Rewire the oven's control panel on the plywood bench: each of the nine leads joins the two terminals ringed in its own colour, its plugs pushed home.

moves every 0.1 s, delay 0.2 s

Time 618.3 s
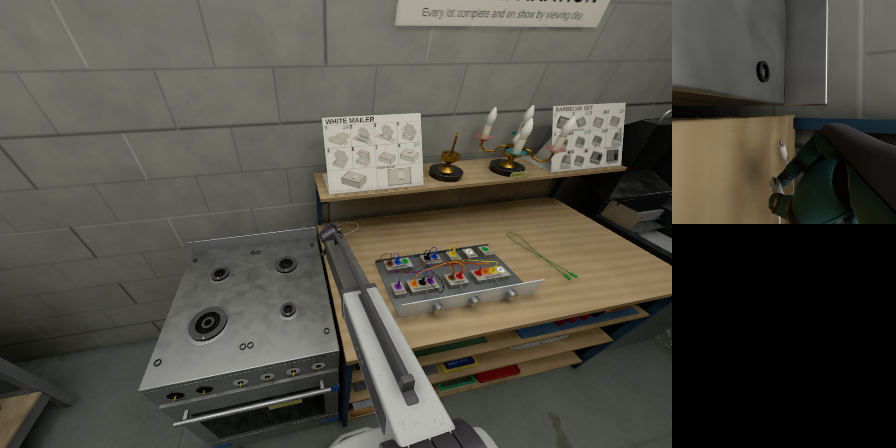C537 R499693475553574541438501578000t514541623i516563622m506535576r492529566l483531558e498648408

R510496455493512504500t502515494i502486497m500499497
R510496455491517506500t502517493i502485496
R509495457491522506500t502518492i502484496m500499497r500500498
R509494457492524505500m500499497
R510494458493525505500
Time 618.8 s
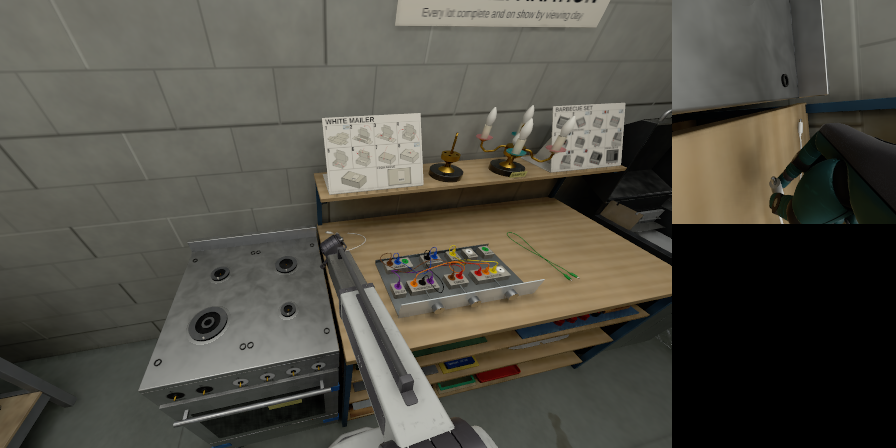C538 R507695446553581526450505587000t513542623i516562622m507534574r492529565l483531557e503646388

R510495458494526504500
R510495458495526502500
R509495458496526501500
R510497459497526500500
R510499459498527498500
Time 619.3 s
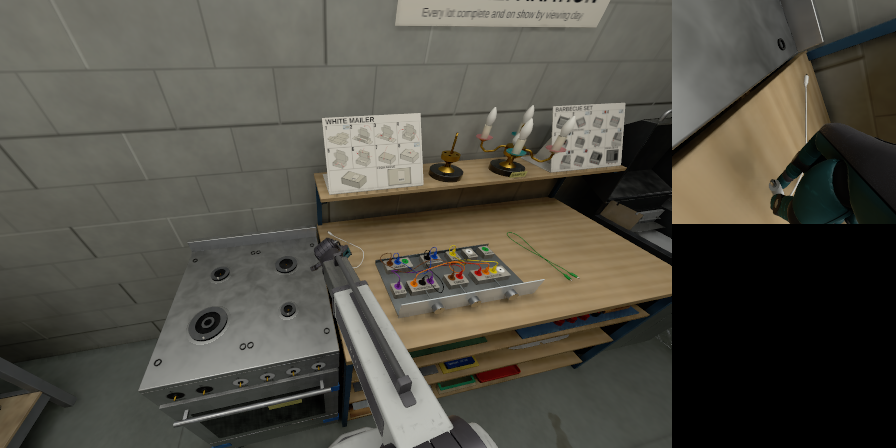C538 R512692422550586493492513599000t512541623i516561622m507534572r492529564l483531557e500640375

R510501460499527497500t505519492i502487496m500499498l501500500
R510503461499526495500
R510505461499525493500
R510507461500525492500
R510507460501524491500
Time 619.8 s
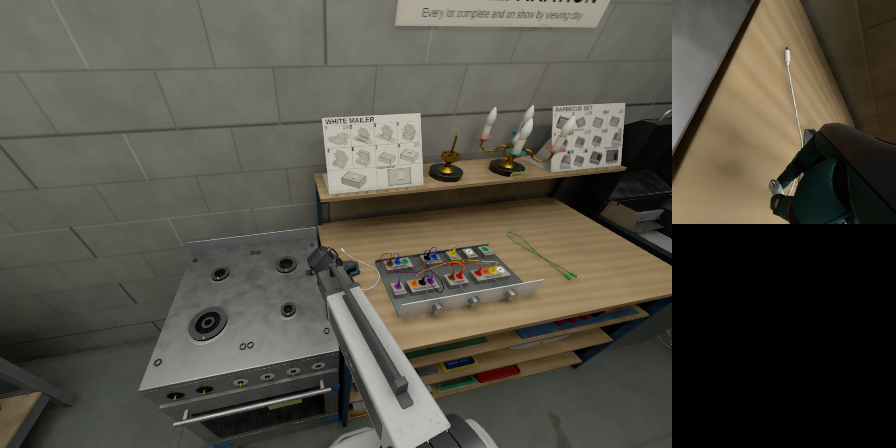C538 R517692396543584467543514589000t512541623i516561622m506534572r492529564l483531556e495641363

R510507459501523489500
R510510461500518489500
R508514467498510492500
R505517477496504494500
R502518490495502496500
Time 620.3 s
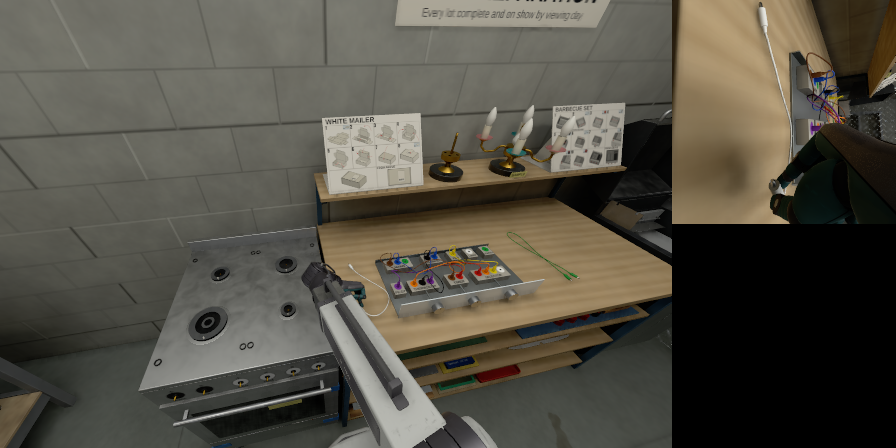C538 R522696376541578453573503568000t512541623i516561622m506534572r492529564l483531556e493647356

R501514499
Rt504514494i501492498
Rt504510496i500496499l500500501
Rm501499499
Rt503508497i501494499m500499500r500500499l500500502
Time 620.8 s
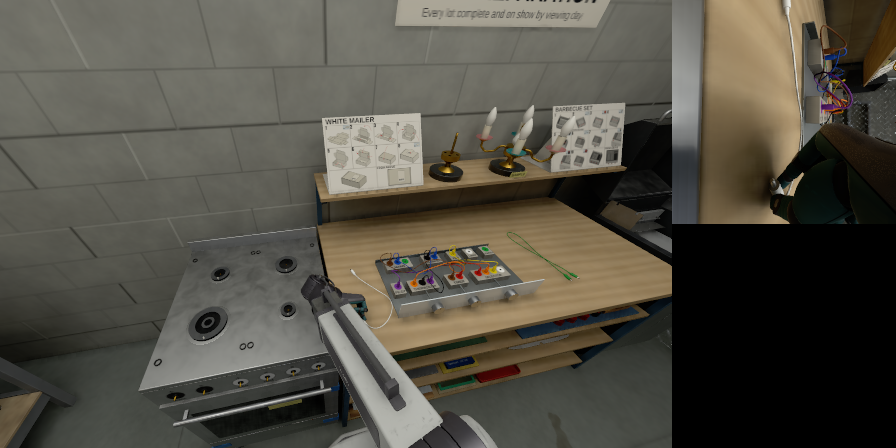C538 R523703369544573448576501565000t512541623i516561622m506534572r492529564l483531556e492655354

Ri501492499l501500502
hold
hold
R498490501501499501500
R495479503503496502500
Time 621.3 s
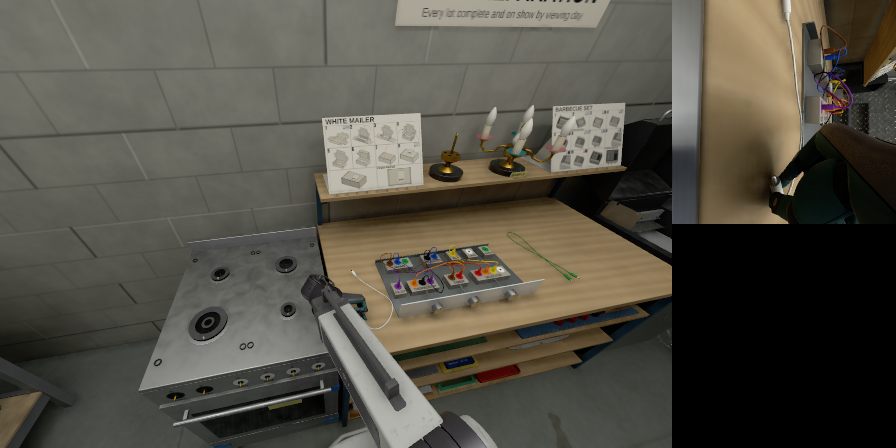C538 R523703369544573448576501565000t514541622i516563622m507533572r492529564l483531557e492655354

R483477508503488503500t501509497i501494499m500500501r499501500l501500502
R471481514501480502500i501493499
R464485517500476501500m500499500
R463487517499475500500t501511496i501491498m500499499r500500498l501500500
R463488517499475499500t501513495i501490498
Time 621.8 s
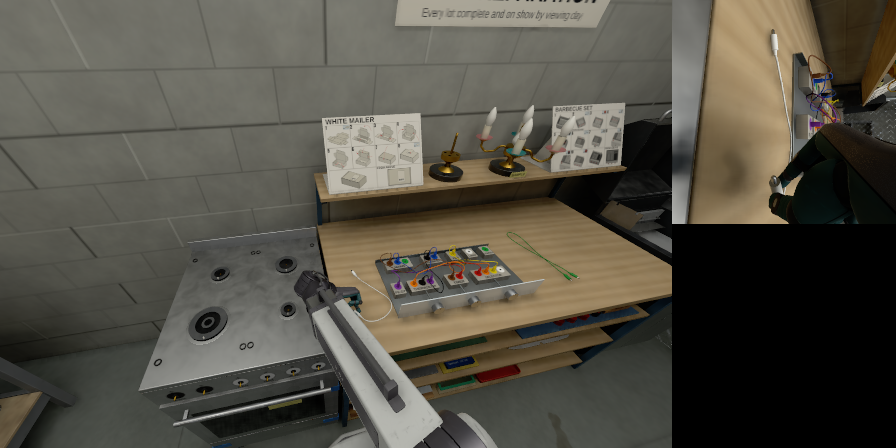C538 R516694373549576458564501577000t514541623i516563622m506533572r492529565l483531558e488647350

R463488517499475499500t502515494i502488497m501500498l501500499
R466489516500477498500t502516493i502486496
R470490514500480498500t502518492i502485496r499500498
R477493511500485498500
R485495508500490499500
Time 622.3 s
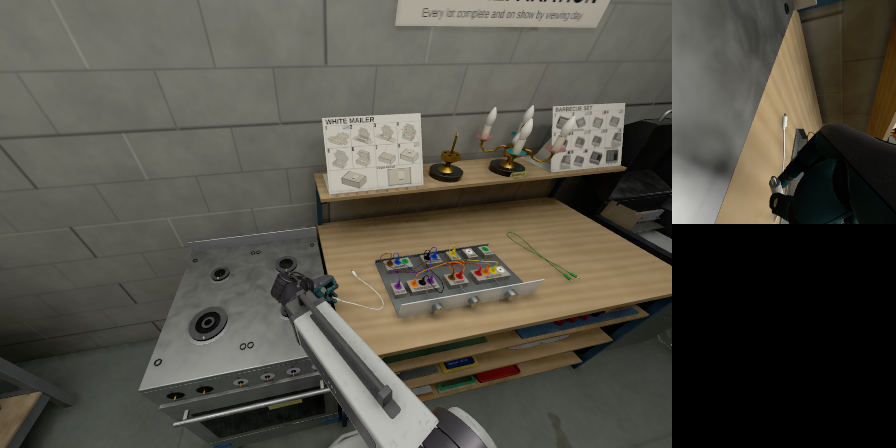C538 R497687382564575483524502597000t513542623i516562622m507533572r492529565l483530557e476642344

R493498504500494499500t502514495i502487497
Rt502509497i501492498m500499498
R501500501t502507498i501493499m500499499
Rt502509497i501495499m500499500r500500499l501500501
Rm500499501l501500502
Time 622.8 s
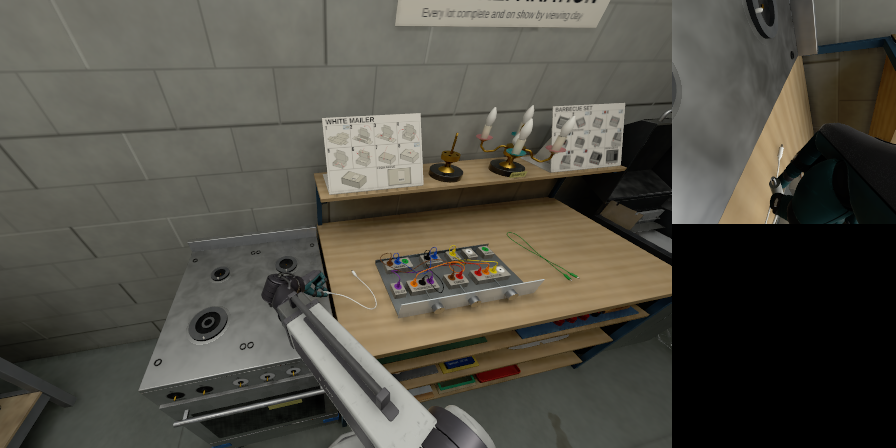C538 R490685386568573494507502600000t513541623i516562622m507533571r492529564l483530557e472640342

B495501500
B484503500
B470505500
B458507500
B449509499
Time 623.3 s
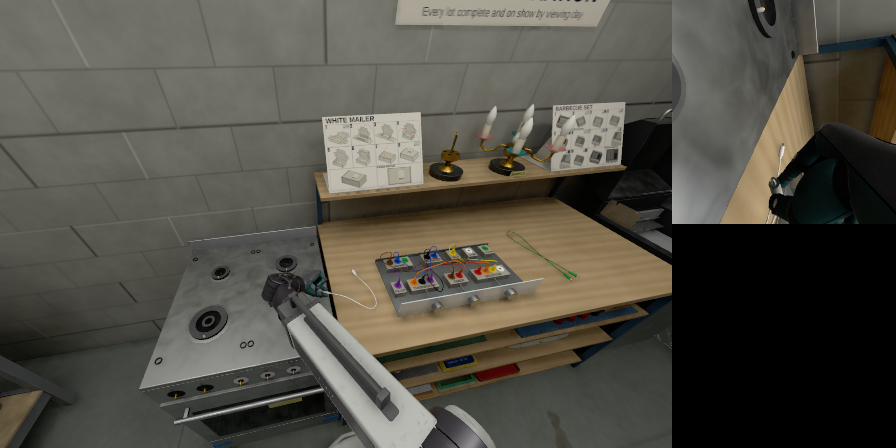C538 R490685382568573494507502600000t514541623i516562622m507533572r492529565l483530558e472640336

B442510499
B439510500
B438510500
B441510499
B447509499
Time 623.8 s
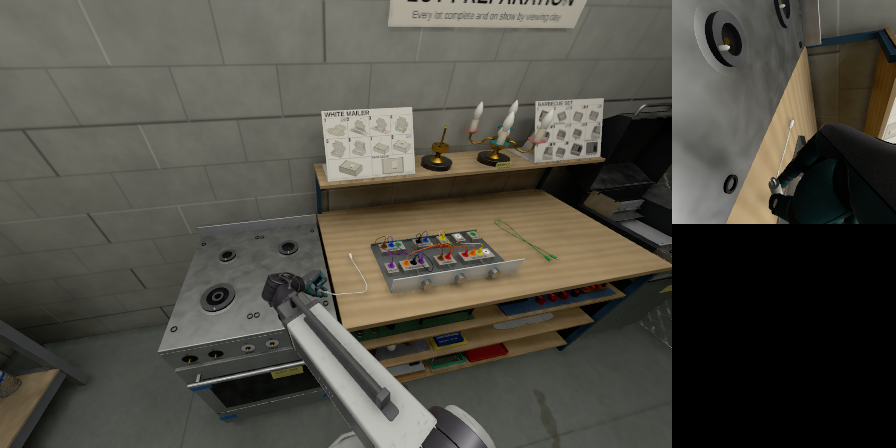C538 R490685380568573494507502600000t514541623i516562622m507533572r492529565l483530558e472641337

B456508500
B467506500
B480504500
hold
hold
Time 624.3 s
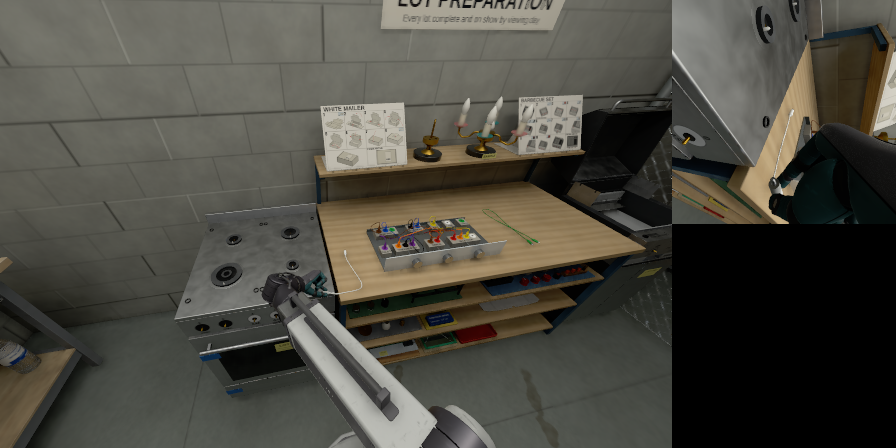C538 R493681382568573495507501600000t514541623i516562622m507533572r492529565l483530558e475637338

hold
hold
R501499499
R501500501
hold
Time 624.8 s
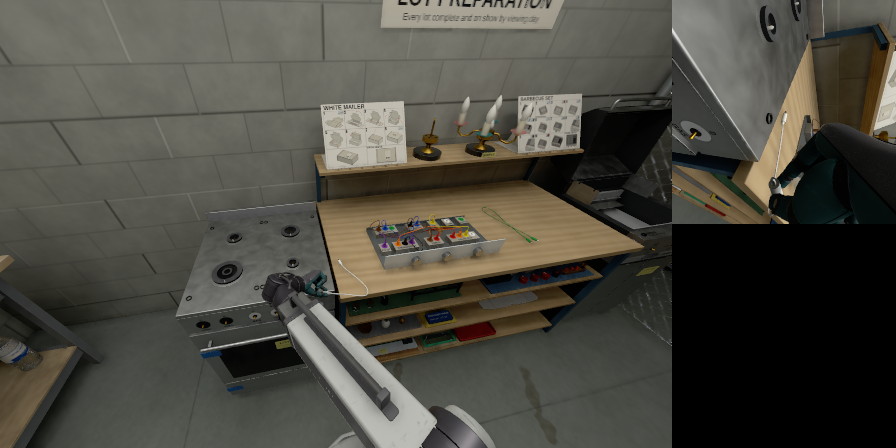C538 R489686383568573494507502600000t514541623i516562622m507533572r492529565l483530558e471642339

R502495504499499501500
R504484508497497503500
R506472513494494506500
R508462518493491508500t501510496i501494499r499500499
R510456521494489508500t501512495i501492498m500500499
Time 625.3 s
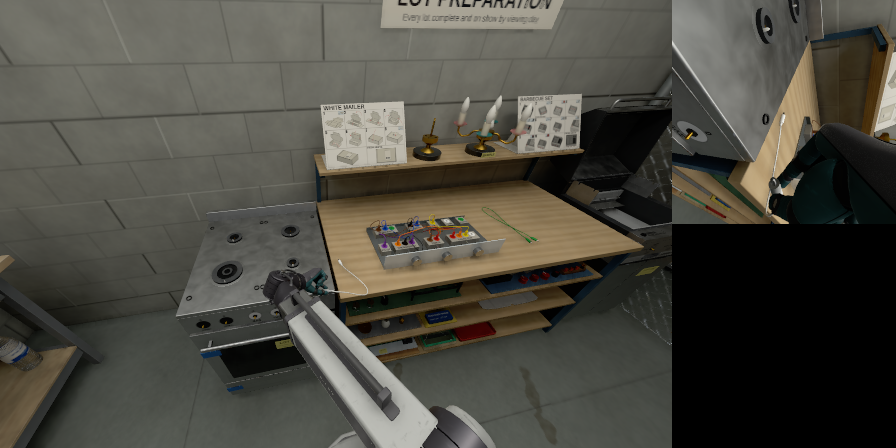C538 R490681386566575494504505600000t514541623i516562622m507533572r492529565l483530558e475634342

R510455522495487507500t501514495i501491498l501501500
R508456524496486506500t501515494i501488497r500500498
R507457526498485506500t502515493i502486496m500499498
R506458527499485505500t502516493i502483496
R505459528500484504500t503516493
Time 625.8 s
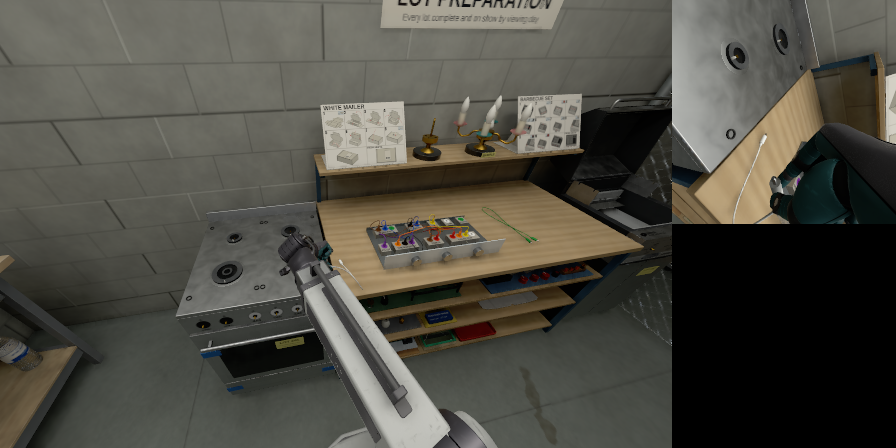C538 R493658397556583500479514597000t513542622i516563622m507534572r492529564l483531557e487611351

R504461529501483503500
R504461529503483502500t503518493i502486496
R504461530504483501500
R504462530505482500500
R503463532505482499500
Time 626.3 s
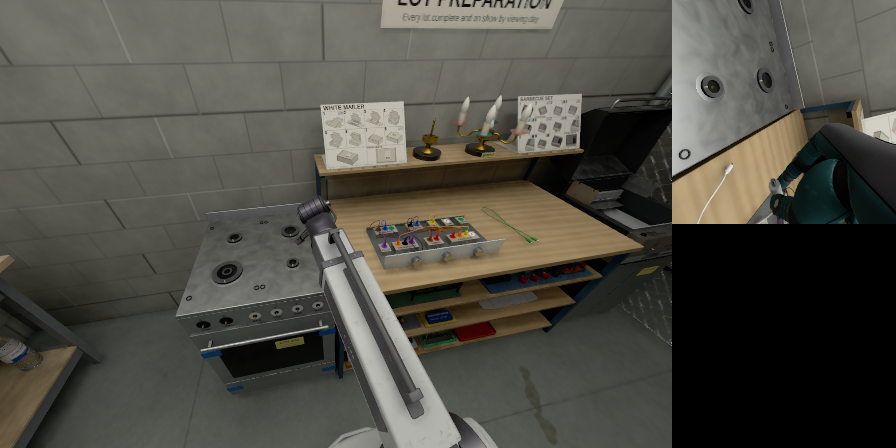C538 R495638411548586516453511588000t512541623i516561622m506533571r492529564l483531557e495596359

R502465534506482499500
R500469537506483499500
R499473540507483498500t504519492
R498476542507483497500
R498476542507484497500
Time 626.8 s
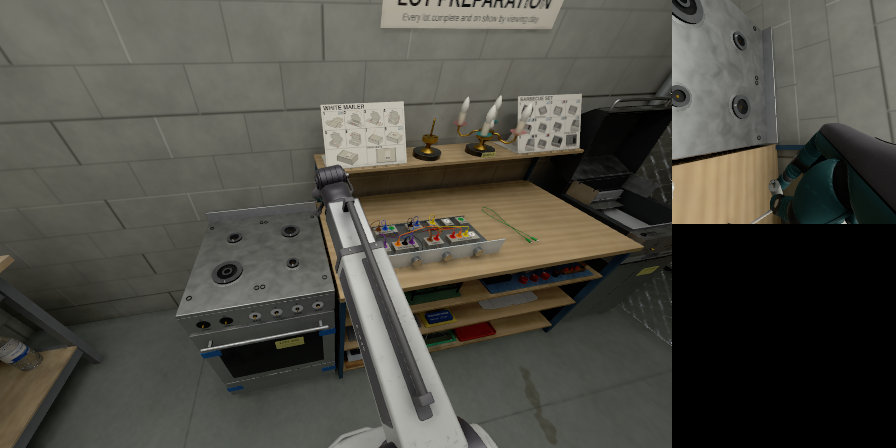C538 R495618430540583539427504568000t512541623i516560622m506533571r492529564l483531557e504582371

R498476543508485497500
R498478543508487498500
R497481545506490499500
R497485547504494499500
R496490546502497499500
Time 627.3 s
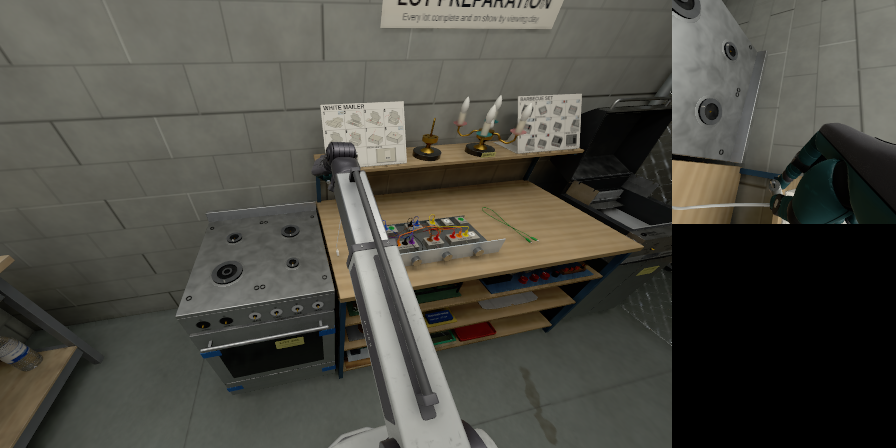C538 R493604455530574561410500544000t512541623i516560622m506533571r492529564l483531557e509572395

R496494543500499499500
R496496536499500500500
R497497530
R498498522500501500500
R499499516t505517493i502490498
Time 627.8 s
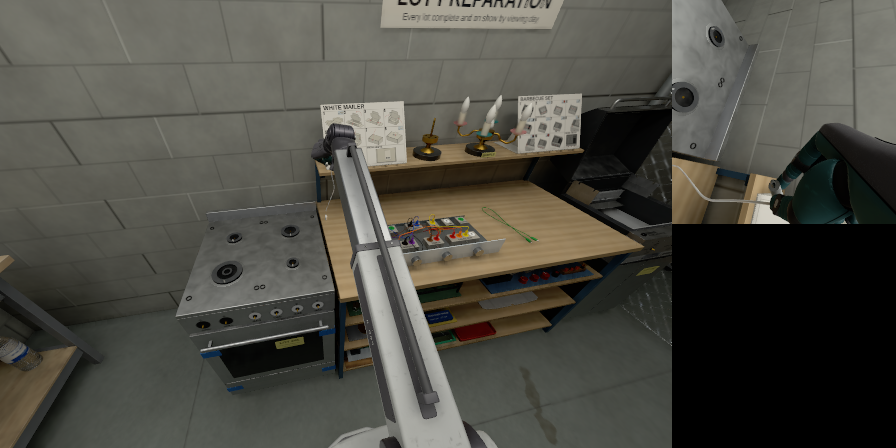C538 R490600478528573562408501540000t512541623i516560622m506533571r492529564l483531557e507568416

R499499510500500500500t504512496i500496499
Rt503510496i500497499m500499500
R501500501t503510496r499500499
Rm500500501l501500502
Rt502509497r499501500
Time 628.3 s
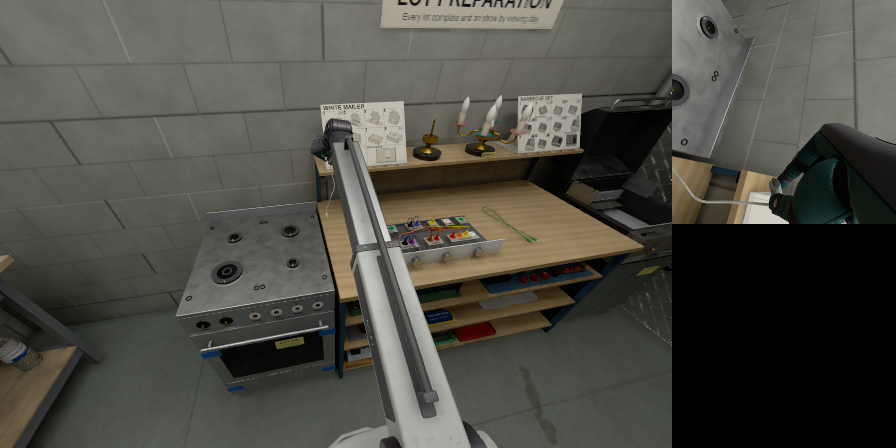C538 R490599484529573562409502540000t514541623i516562622m507533571r492529564l483531557e506567421

hold
hold
hold
hold
hold
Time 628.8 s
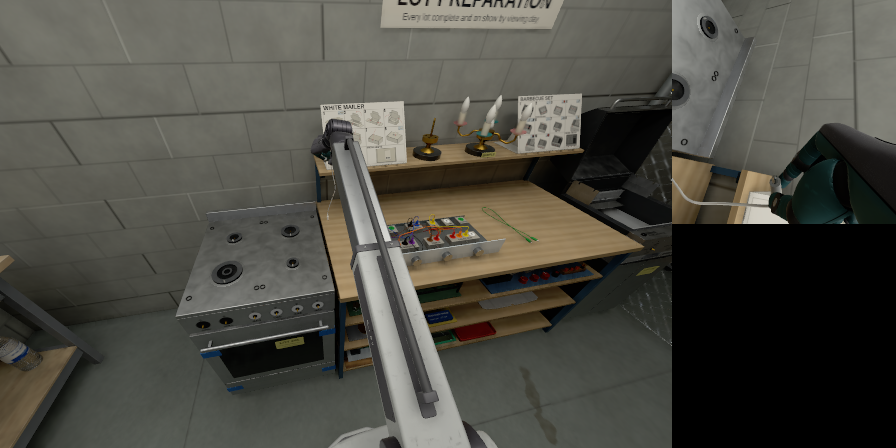C538 R490599484529573562409502540000t514541623i516563622m506533572r492530565l483531558e506567421

Rt500509497i501494499r500500499
hold
hold
hold
hold
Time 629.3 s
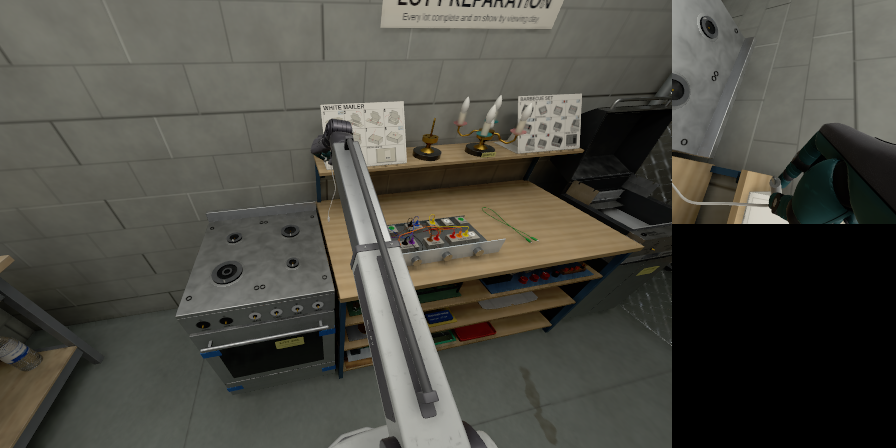C538 R490599484529573562409502540000t514541623i516562622m506533572r492530565l483531558e506567421

hold
hold
hold
hold
hold
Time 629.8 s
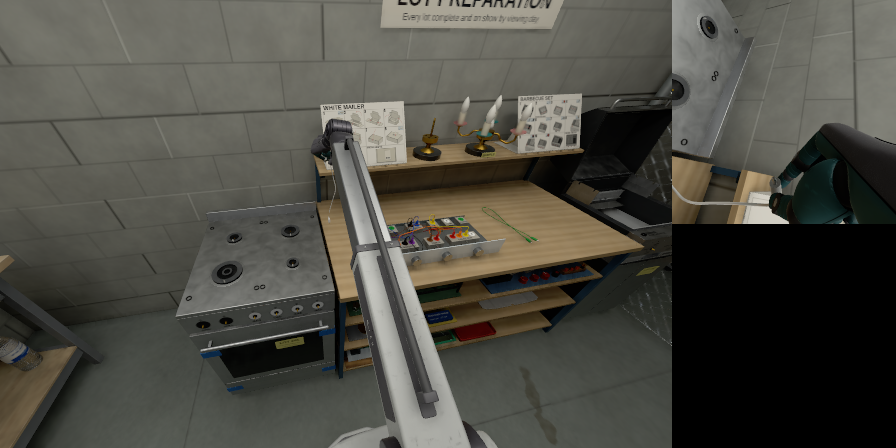C538 R490599484529573562409502540000t514541623i516562622m506533572r492530566l483531558e506567421

hold
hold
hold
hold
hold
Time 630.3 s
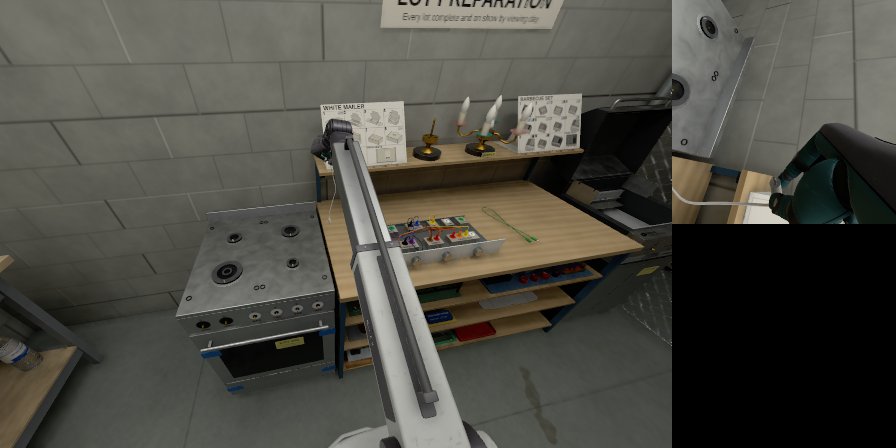C538 R490599484529573562409502540000t514541623i516562622m506533572r492530566l483531558e506567421

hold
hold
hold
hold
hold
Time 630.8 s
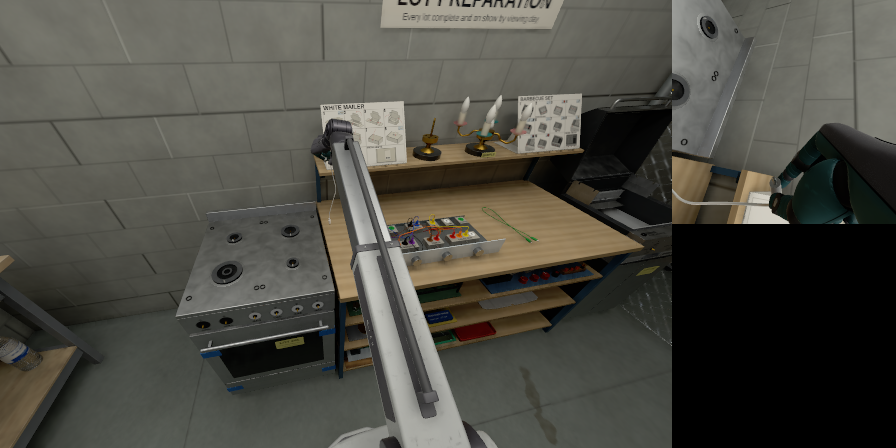C538 R490599484529573562409502540000t514541623i516562622m506533572r492530566l483531558e506567421

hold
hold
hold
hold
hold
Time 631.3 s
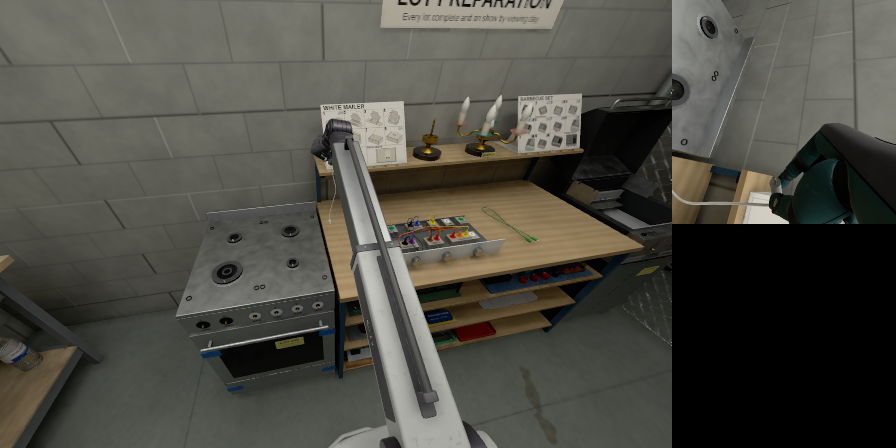C538 R490599484529573562409502540000t514541623i516562622m506533572r492530566l483531558e506567421

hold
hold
R505505504499501500500
R511512508498501500500
R515521511497502500500
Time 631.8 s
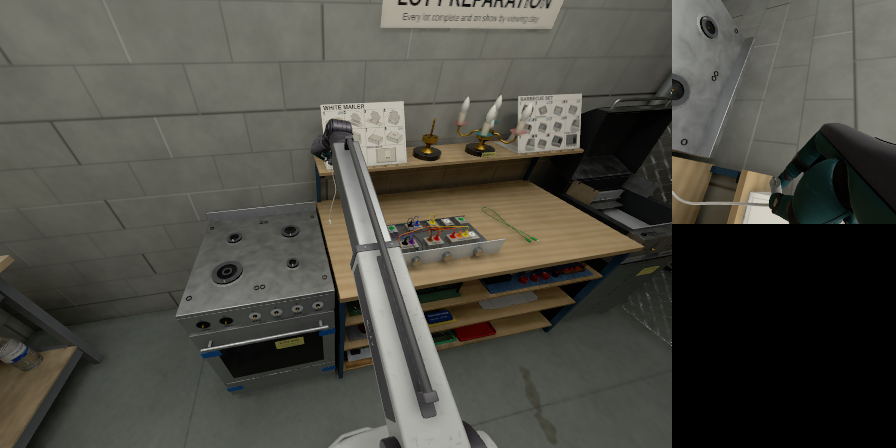C538 R490599484529573562409502540000t514541623i516562622m506533572r492530566l483531558e506568421

R516527509497502499500
R513532501496502499500
R510532492496501500500
R508529483497500500500
R507524475498500500500
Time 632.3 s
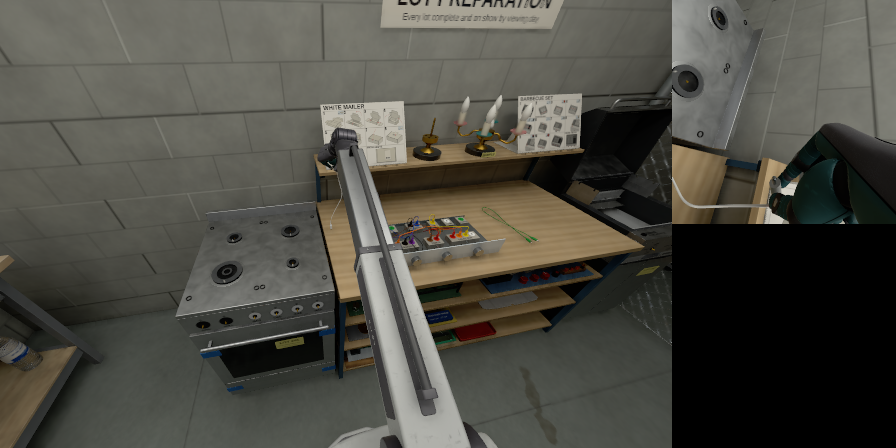C538 R497613486531576557410505543000t514541623i516562622m506533572r492530566l483531558e511578424

R506520470498501499500
R507518469t500509496i501493498
R507516468499499500500t500511496i501491498r500500498
R508514467499498500500t500509497i501493499m501499499l501500500
R507514467499497500500t501508497
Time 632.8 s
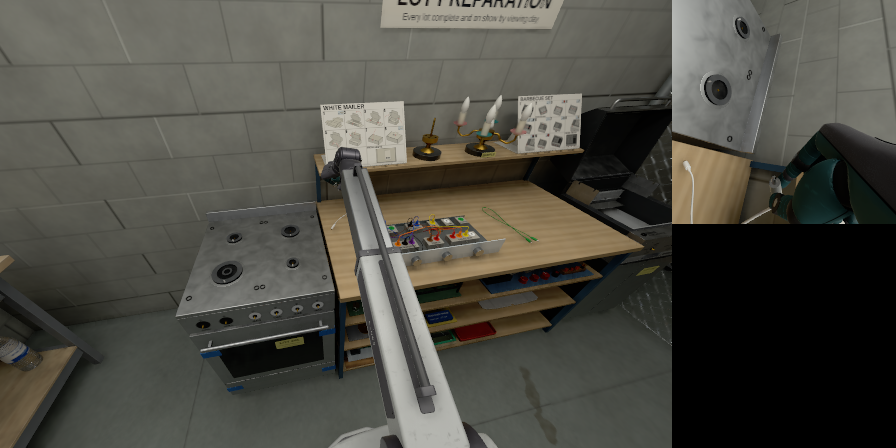C538 R500624473532578554410507544000t513541623i516563622m506533572r492530566l483531558e513586413

R507515467499496500500m500499500
R507517468499496500500i501494499l501500501
R507520470499495500500
R507522472499495500500
R507523472498496500500
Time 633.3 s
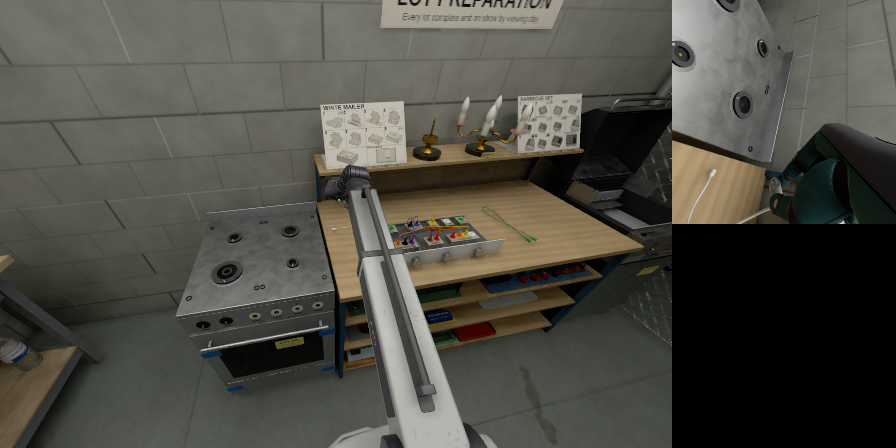C538 R504633454528578556408507537000t513541623i516562622m506533572r492530565l483531558e520596393

R507523472498496501500r499500499
R506524473498496501500m501500501
R506524473498496500500
R507524473498496500500
R507525475498496501500
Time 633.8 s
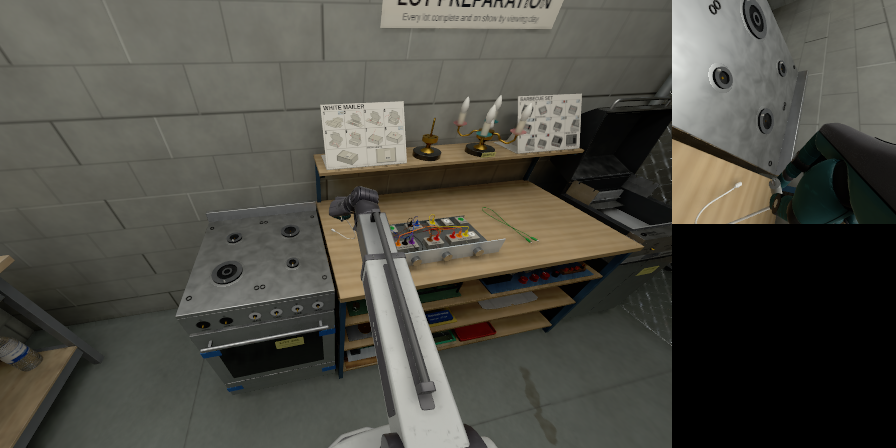C538 R507645440524579556405507530000t513541623i516562622m506533572r492529565l483531558e524604382

R506527477497496501500
R504530480497496501500
R504531482497496501500t501509497i501494499
R505532483496496501500i500494499
R505532484496496501500m500499500
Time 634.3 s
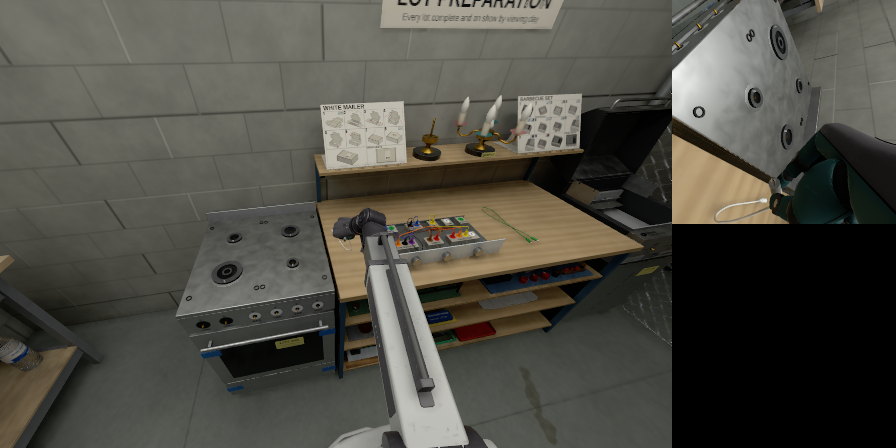C538 R509659426518581555403506523000t513541623i516562622m507533572r492529565l483531558e529616371

R504533484496496501500
R504533484496497501500
R504533485496497501500
R504533487495497502500
R504534489495498502500
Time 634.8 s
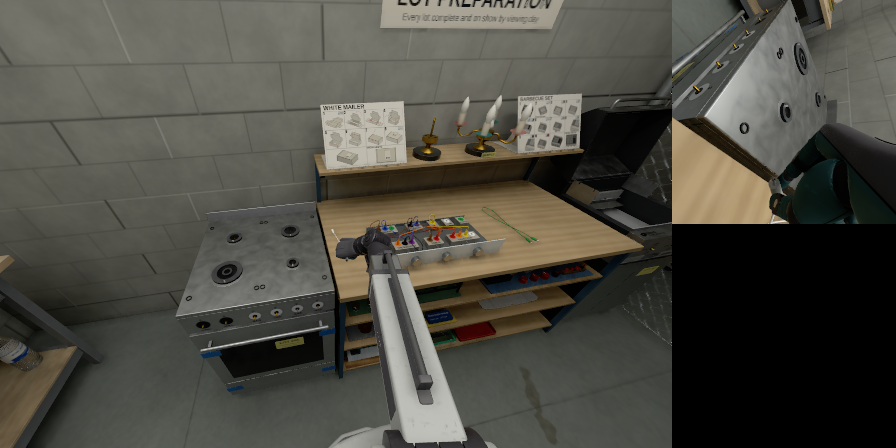C538 R512678416513585551401506515000t513541623i516562622m507533572r492529565l483531558e534632365

R504534491494499501500t501510496i501493498
R503531494494500500500i501494499
R502526497495500500500t501511496i501492498m500499499r500500498
R501521499496500500500t500509497i501493499l501500500
R500516500497500500500t501507498
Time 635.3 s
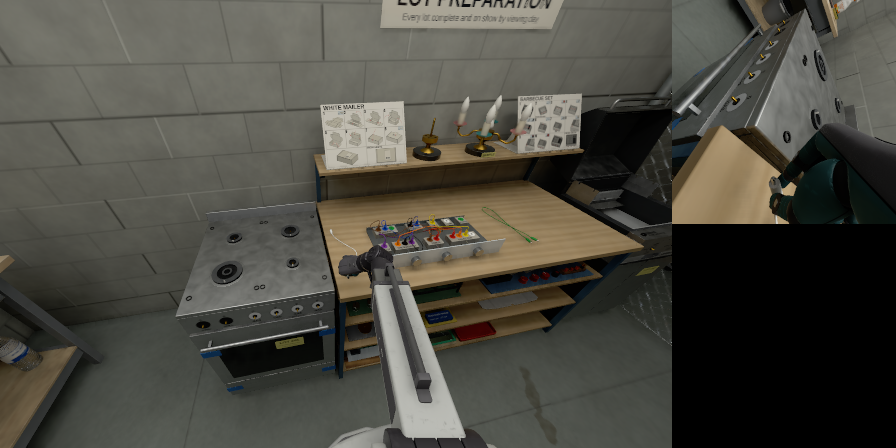C538 R513696411510590543401505512000t513542622i516563622m507533572r492529565l483531558e536644365

R500509501
R500503501499500500500t501508497i501494499m500499500l500500501
Rt501509497r499500499
hold
Rt501507497i501496499
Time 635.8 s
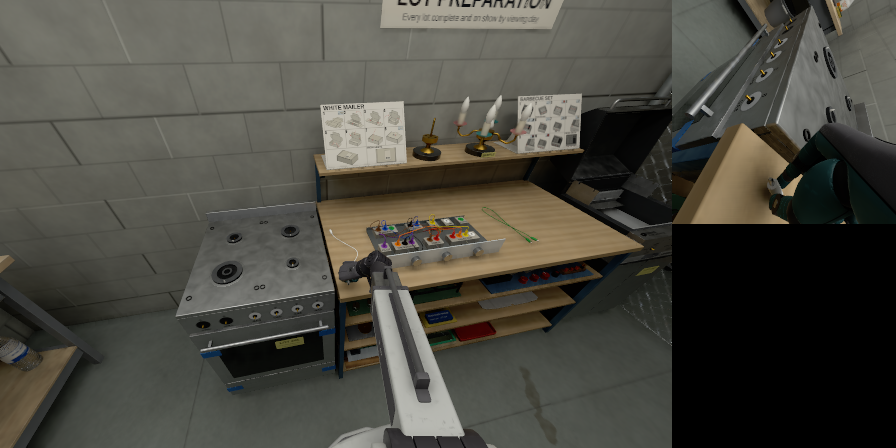C538 R513702410510591540401505512000t513541623i516562622m507533572r492529564l483530557e536647366

Rt500502499i500499500m501500500r501500500
Rt500499500i500501500m501500500l501500500
Rm500501500
Rt500499500i500501500m499500500
Rt500498500i500502500m499500502r499500501l500500501
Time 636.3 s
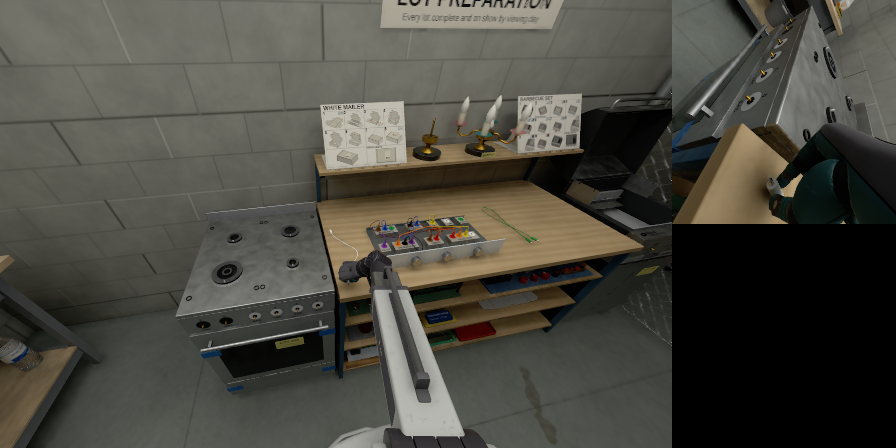C538 R513702410510591540401505512000t513539623i516563622m507533572r493529565l483530558e536647366

Rt501492499i499505500m500500506r499501505l500501505
Rt501490499i499507500m500502506r499501506l500500505
Ri499505500m500502509l500501509
Rt501495500i500502501m500502506r499500503l500501505
R500498501i500499500r499501503l500501505
